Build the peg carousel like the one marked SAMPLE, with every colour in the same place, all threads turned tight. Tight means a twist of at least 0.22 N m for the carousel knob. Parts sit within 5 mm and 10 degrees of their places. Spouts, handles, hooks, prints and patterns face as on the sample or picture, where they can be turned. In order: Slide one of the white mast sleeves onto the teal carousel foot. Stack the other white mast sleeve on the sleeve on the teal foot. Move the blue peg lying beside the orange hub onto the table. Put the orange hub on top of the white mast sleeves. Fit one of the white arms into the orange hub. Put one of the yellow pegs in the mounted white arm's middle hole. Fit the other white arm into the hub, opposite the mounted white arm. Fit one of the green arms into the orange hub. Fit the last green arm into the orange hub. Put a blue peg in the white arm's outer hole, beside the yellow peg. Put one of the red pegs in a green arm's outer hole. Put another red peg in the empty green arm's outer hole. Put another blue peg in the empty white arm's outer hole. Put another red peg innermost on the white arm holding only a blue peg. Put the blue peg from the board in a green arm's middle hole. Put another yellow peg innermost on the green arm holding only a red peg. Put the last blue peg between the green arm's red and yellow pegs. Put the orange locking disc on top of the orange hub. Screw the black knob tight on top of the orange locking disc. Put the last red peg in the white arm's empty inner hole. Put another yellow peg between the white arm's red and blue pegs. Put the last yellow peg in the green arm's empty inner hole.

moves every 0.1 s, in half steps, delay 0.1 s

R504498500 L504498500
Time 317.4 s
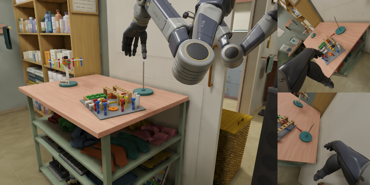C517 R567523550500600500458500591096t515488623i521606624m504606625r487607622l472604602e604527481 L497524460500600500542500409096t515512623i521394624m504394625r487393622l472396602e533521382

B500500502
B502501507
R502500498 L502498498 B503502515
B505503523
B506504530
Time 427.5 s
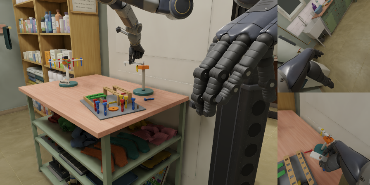C517 R490544560476596512546500589008t515532624i516563625m507545563r490543556l478542551e467459467 L531524317500600500596500527096t515512623i521394624m504394625r487393622l472396602e614521339

R558496554500536500500
R556498552500536500500
R556500552500536500500
R558500552500536498500e489544546
R556500550500534498500e494546548
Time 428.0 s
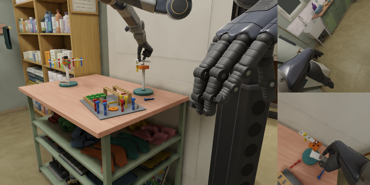C517 R506543575482597519574500568008t515532624i516563625m507545563r490543556l478542551e465462483 L531524317500600500596500527096t515512623i521394624m504394625r487393622l472396602e614521339

R552500546500532500500e498546548
R541506537502526500500e499542536
R525516521502516500500
R510518510
R504508502500502500500
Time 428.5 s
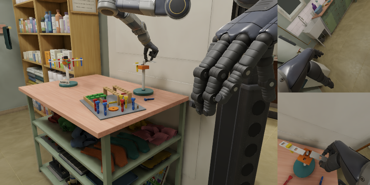C517 R515546583487596523585500552008t515532624i516563625m507545563r490543556l478542551e465471492 L531523317500600500596500527096t515512623i521394624m504394625r487393622l472396602e614521339

hold
hold
hold
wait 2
R504500500
R504500498
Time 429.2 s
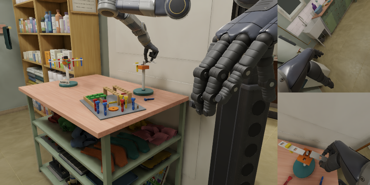C517 R515546583487596523585500552008t515532624i516563625m507545563r490543556l478542551e465472492 L531524317500600500596500527096t515512623i521394624m504394625r487393622l472396602e614521339

hold
hold
hold
R500500502498500498500
R500502502496502496500
R500502502496502496500t502512497
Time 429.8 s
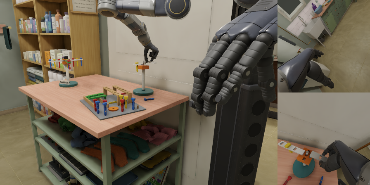C517 R515546583488597522586499552008t515532624i516563625m507545563r490543556l478542551e465473492 L531524317500600500596500527096t515512623i521394624m504394625r487393622l472396602e614521339

R498502502496502494500
R498504502496504494500
R500506502
R502508502498502498500
R504510500
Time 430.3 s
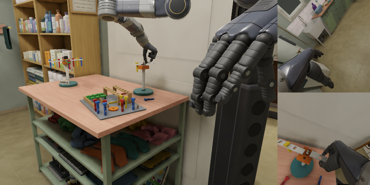C517 R514548583492598519587497550008t516531624i516563625m507545563r490543556l478542551e465478491 L531524317500600500596500527096t515512623i521394624m504394625r487393622l472396602e614521339

R502514500500500500500
R502518500
R502520500
R502518500
R502512500e500500502
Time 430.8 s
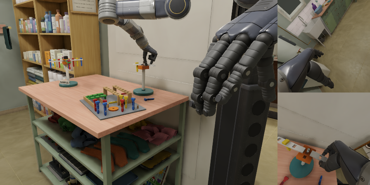C517 R514552583493598518587497549008t516531624i516563625m507545563r490543556l478542551e465481491 L531524317500600500596500527096t515512623i521394624m504394625r487393622l472396602e614521339

hold
hold
hold
R504498502500496500500
R506498504500492500500
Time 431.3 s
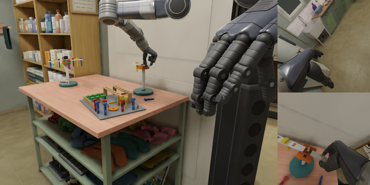C517 R514554583493598519587497549008t516531624i516563625m507545563r490543556l478542551e465480492 L531524317500600500596500527096t515512623i521394624m504394625r487393622l472396602e614521340

R510500506500486500500
R512500506500480500500
R514500510500474502500
R514500512500470502500
R516500511500470500500
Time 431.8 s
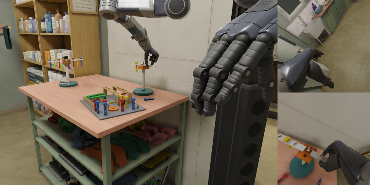C517 R516554585489598517576498565008t515531624i516563625m507545563r490543556l478542551e467468500 L531524317500600500596500527096t515512623i521394624m504394625r487393622l472396602e614521340

R516500511500470498500e513480534
R514500512500470498500e500532512
R512500514500468500500e494556504
R511498516500466500500e498560510
R511498518500466500500
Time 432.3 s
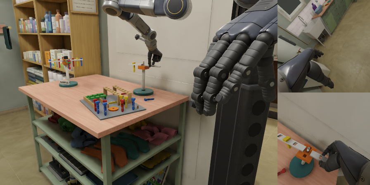C517 R520554588485598513555497584008t516531624i516563625m507545563r490543556l478542551e469474506 L531524317500600500596500527096t515512623i521394624m504394625r487393622l472396602e614521339

R509498518500468500500
R509500518502468500500
R509500518502468500500
R509500518500468500500e519526535
R507500518500468502500e521516539
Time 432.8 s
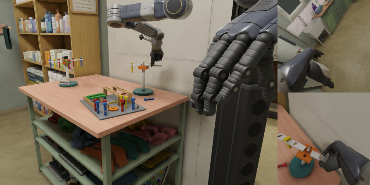C517 R522553592483598509529497596008t516531624i516563625m507545563r490543556l478542551e472484511 L531524317500600500596500527096t515512623i521394624m504394625r487393622l472396602e614521340

R505498518500470502500
R505498518500470500500
R505500518500468500500
R503500518500468500500
R501500518500470500500
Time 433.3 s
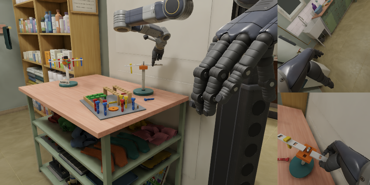C517 R522553597481598503499497600008t516531624i516563625m507545563r490543556l478542551e479489522 L531523317500600500596500527096t515512623i521394624m504394625r487393622l472396602e614521339

R499500516500470502500e529504535
R499498516500468502500e529500535
R497498518500468500500e529504531
R497500518500470500500e529504529
R496500514500474500500
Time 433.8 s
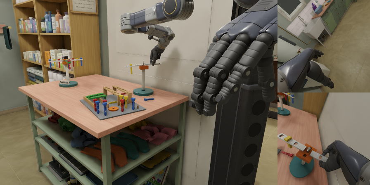C517 R521553602481598496467497594008t516531624i516563625m507545563r490543556l478542551e488491532 L531523317500600500596500527096t515512623i521394624m504394625r487393622l472396602e614521339

R496498510500478500500
R498498508500484500500
R498500506502488502500
R498500504502492502500
R500500502500494500500
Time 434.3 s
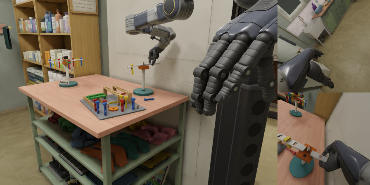C517 R520554605481598493451497587008t516531624i516563625m507545563r490543556l478542551e492492536 L531523317500600500596500527096t515512623i521394624m504394625r487393622l472396602e614521339

hold
hold
hold
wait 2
R500498498
hold
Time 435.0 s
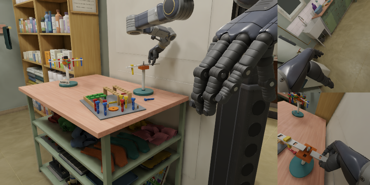C517 R520554605482598493449497586008t516531624i516563625m507545563r490543556l478542551e493492536 L531523317500600500596500527096t515512623i521394624m504394625r487393622l472396602e614521339

hold
hold
Rt501507498i501492498
Rt500501500i500499500
Rt500499500i500501500
Rt500497500i500502500
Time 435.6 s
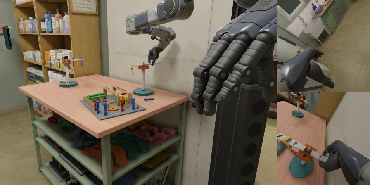C517 R520553605482598493449497586009t516530624i516564626m507545563r490543556l478542551e492492536 L531523317500600500596500527096t515512623i521394624m504394625r487393622l472396602e614521339

Rt500496500i500503500
Rt500495500i500504500m500499502r500499502l500499501
Rm500499506r500498504l500499504
Rr501496505l500499503
Ri499501500m499500506r500499505l501499505
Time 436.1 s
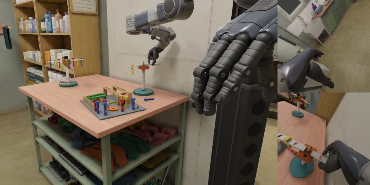C517 R520553605482598493449497586017t515525624i516568626m507544567r490542559l478540553e492492536 L531523317500600500596500527096t515512623i521394624m504394625r487393622l472396602e614521339

Rm499500506r500500504l501500503
R502492500m500499504r500501503l500500503
R504480500m500500502r500500502l500500502
R506464500m500500501r500500502
R504448500e496470504
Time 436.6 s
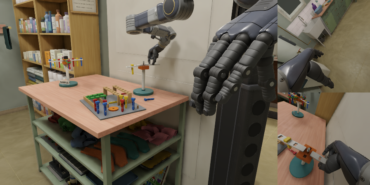C517 R520552605482598493450497586017t515524624i515569626m506543573r490541564l478540558e492492536 L531523317500600500596500527096t515512623i521394624m504394625r487393622l472396602e614521339

R486448490500498500500m500500501r500500501l501500501
R451466474500496498500
R423484458502496494500l500499501
R410494453504496494500e434494424
R408498451502496494500e441494422
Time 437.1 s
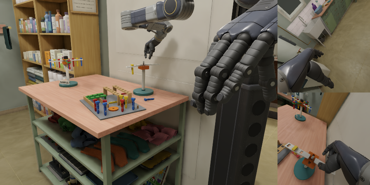C517 R509542599485599494447497585017t515524624i515569626m506543574r490541566l478539560e480487524 L532523317500600500596500527096t515512623i521394624m504394625r487393622l472396602e614521339

R410502451502494494500l501500500e447500416
R412508451502494496500e455506413
R414516453502496496500e463508413
R414524455502496496500e471512415
R416534455502494496500e479516421
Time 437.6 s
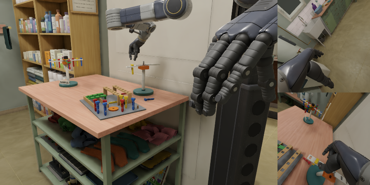C517 R484544586490599495444498583017t515524624i515569626m506543574r490541566l479539560e468488501 L531523317500600500596500527096t515512623i521394624m504394625r487393622l472396602e614521340

R421542457502494496500e486518424
R425550458504496496500e494526430
R429558460504496496500e498526436
R433564464502496496500
R435568466502496496500
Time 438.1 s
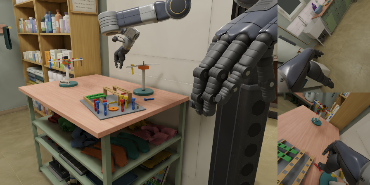C517 R462558575494600497440499580017t515524624i515569626m506543574r490541566l479539560e466495483 L531524317500600500596500527096t515512623i521394624m504394625r487393622l472396602e614521339

R435570466502496496500
R433568464502496498500e509524466
R435568464502496498500e507518472
R437566466504496496500e507518480
R443562470
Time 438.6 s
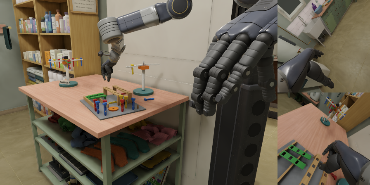C517 R443577565498600499437500577017t515524624i515569626m506543574r490541566l479539560e469502475 L531524317500600500596500527096t515512623i521394624m504394625r487393622l472396602e614521339

R455552475502498498500
R478540487
R492526496
hold
hold
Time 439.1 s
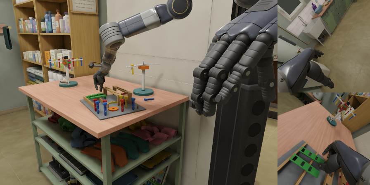C517 R435589561500600500436500577017t515524624i515569626m506543574r490541566l479539560e470506475 L531524317500600500596500527096t515512623i521394624m504394625r487393622l472396602e614521340

R502498500
hold
R502504500
R502516502
R502528502
R502530502
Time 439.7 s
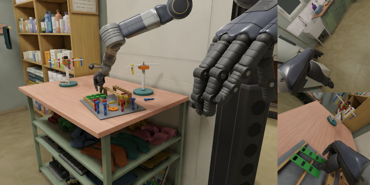C517 R435591561500600500436500577017t515524624i515569626m506543574r490541566l479539560e471508476 L531524317500600500596500527096t515512623i521394624m504394625r487393622l472396602e614521340

R502524500
hold
hold
hold
hold
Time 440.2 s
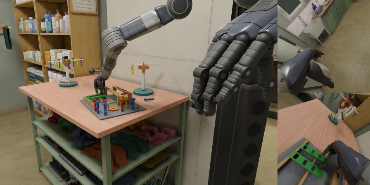C517 R435595561500600500436500577017t515524624i515569626m506543574r490541566l479539560e472510476 L531524317500600500596500527096t515512623i521394624m504394625r487393622l472396602e614521340

Rt500503500i500496500
Rt500505500i500494500
Ri500494500
Rt500504500i501494500
Rt499504500i500496500
Rt499501500i500497499
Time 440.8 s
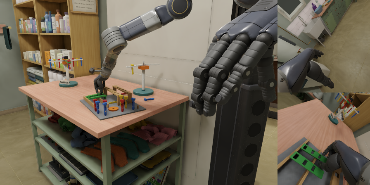C517 R435595561500600500436500577009t515529624i516563626m506543574r490541566l479539560e472510476 L531524317500600500596500527096t515512623i521394624m504394625r487393622l472396602e614521340

Rt500506498i501492497m500500499r500500499l500500499
Rt502512496i502487495m500500497r500500497l500500497
Rt502515496i502486496
R502486500t502515496m500500497r500500497l501500497e494488498
R502468500m500500497r500500497e490478492
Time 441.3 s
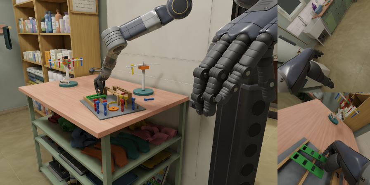C517 R435595561500600500436500577008t515530624i515561625m506543571r490541563l479539557e472509476 L531524317500600500596500527096t515512623i521394624m504394625r487393622l472396602e614521339

R500442500m500500497l501501498e487468484
R502420500m500500497r500500497l500500498e483456481
R502406500e481446481
R506402504500502500500m500500497r500501497l500500498e483444483
R516402509500510500500e485442484
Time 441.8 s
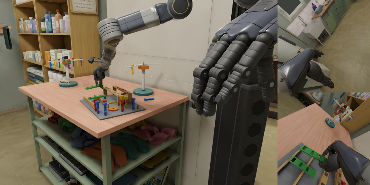C517 R435576561500600500436500577008t515530624i515561626m507544567r490540559l479539554e467497471 L531524317500600500596500527096t515512623i521394624m504394625r487393622l472396602e614521340

R527408517500518500500m500500497l500501498e488442490
R537424527500528500500r499501499e492454494
R547444532500534500500e494466502
R551458534500536500500m500501499r500501499l500501499
R549464534500538500500
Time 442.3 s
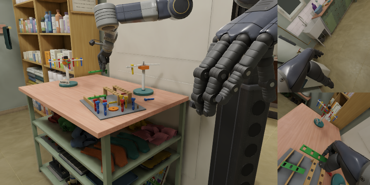C517 R444555567499600501456499590008t515530624i515561626m507544564r490542557l478540551e465485470 L531524317500600500596500527096t515512623i521394624m504394625r487393622l472396602e614521340

R549466534500538500500
R551466534500538500500
R549466532500538500500e498492512
R549468532500538500500e499494516
R549472534500536500500e499498518
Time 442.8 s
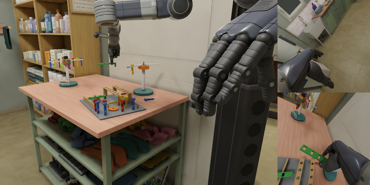C517 R458546576499600501491499600008t515530624i515561626m507545563r490542556l478541551e464482474 L531523317500600500596500527096t515512623i521394624m504394625r487393622l472396602e614520340

R551474534500536500500e499504522
R551476534500538500500e499506526
R551478534500538500500e499504532
R549480534500538500500
R549484534502538500500
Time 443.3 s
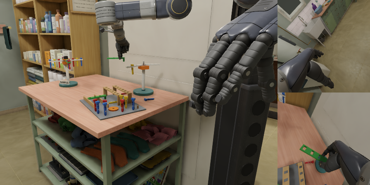C517 R471539585500600501526499597008t515530624i515561626m507545563r490542556l478541551e464483482 L531524317500600500596500527096t515512623i521394624m504394625r487393622l472396602e614521339

R551488534502536500500
R551492532500536500500
R551494532500538500500e508508548
R549494532500538500500e510506552
R549494532500538500500e512506554
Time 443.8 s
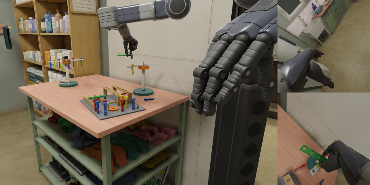C517 R485537594500600502559498581008t515530624i515561626m507545563r490542556l478541551e466487494 L531523317500600500596500527096t515512623i521394624m504394625r487393622l472396602e614521340

R549494532500536500500e514506556
R549494534502536500500e516502556
R549498532502536500500e518498555
R545520529500532500500e522512549
R535544523500526500500e523526541
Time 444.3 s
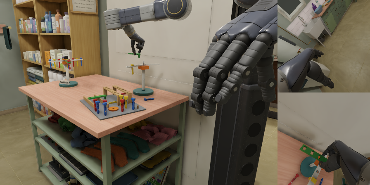C517 R498536603501600502583498556008t515530624i515561626m507545563r490542556l478541551e471488509 L531523317500600500596500527096t515512623i521394624m504394625r487393622l472396602e614521339

R520550513500514500500e517526523
R508540504
R504522500
hold
hold
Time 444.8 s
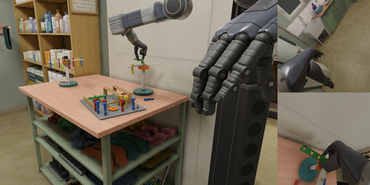C517 R501546606502600502587498548008t515530624i515561626m507545563r490542556l478541551e474493513 L531523317500600500596500527096t515512623i521394624m504394625r487393622l472396602e614521339

hold
R504502500502502502500
R504504500506504504500
R506506500506502506500
R506506500506502506500
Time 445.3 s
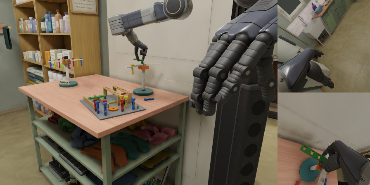C517 R501547606500600504588498547008t515530624i515561626m507545563r490542556l478541551e474494511 L531523317500600500596500527096t515512623i521394624m504394625r487393622l472396602e614521339

R504508502
R502512500
R504516500
R504516500
R502518500
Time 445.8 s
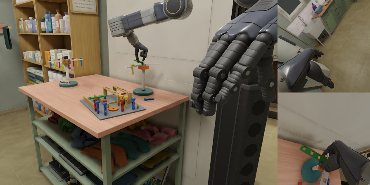C517 R502550606498600506589499546008t515530624i515561626m507545563r490542556l478541551e474495511 L531523317500600500596500527096t515512623i521394624m504394625r487393622l472396602e614521339

R502520500
R502512500t503514496r499501500l500501500
hold
hold
Rt502511497i502490497
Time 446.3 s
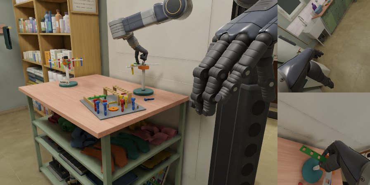C517 R502554606498600506589499546008t516530624i515561626m507545563r490543556l478542551e475497511 L531523317500600500596500527096t515512623i521394624m504394625r487393622l472396602e614521339

R502500500t500504499i500497499
Rt500499500i500501500
Rt500498500i500502500
Rt500497500i500503500
Rt500496500i500504500
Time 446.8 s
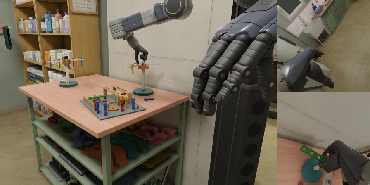C517 R502554606498600506589499546011t516528624i515564626m507545563r489543556l478542551e475498511 L531523317500600500596500527096t515512623i521394624m504394625r487393622l472396602e614521339

Rt500495500i500506500m500500502r500498504l500499501
Rt500498500m500499507r500499504l501497504
Rm500499509r500499505l501498506
Rr500500502l501499503
R504496500t499500500m500499503r500500502l500500502
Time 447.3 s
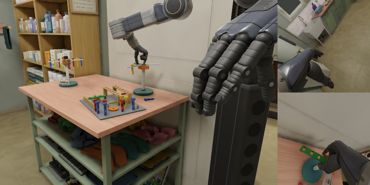C517 R502554606498600506589499546018t516524624i515570626m507543571r490542561l478540556e475498511 L531523317500600500596500527096t515512623i521394624m504394625r487393622l472396602e614521339

R504484498m500500502r500500502l500500502
R502470496e492480496
R496460492500494500500r500500502l501500502e488476490
R487460484498488498500e485480480
R473472473496478496500l501500501e481486463
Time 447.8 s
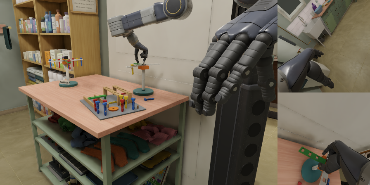C517 R501547605498600506587499549018t515524624i515570626m507543574r490542564l478539558e472493509 L531523317500600500596500527096t515512623i521394624m504394625r487393622l472396602e614521339

R461486465496468496500r500499501l500500501e478490447
R457496461496466496500e480494443
R459496461496466494500
R459496461496464494500r500499501
R459496461496464494500
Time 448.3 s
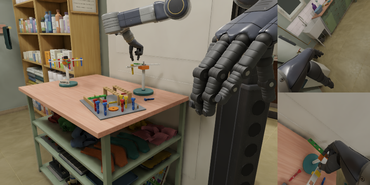C517 R490544595502600502569497573018t515524624i515570626m507543574r490541565l478539559e467492494 L531524317500600500596500527096t515512623i521394624m504394625r487393622l472396602e614521339

R457498459496464494500
R457500459496464496500e492488450
R457504461496464496500e494486452
R457510461496466494500e497492456
R457520459496466494500
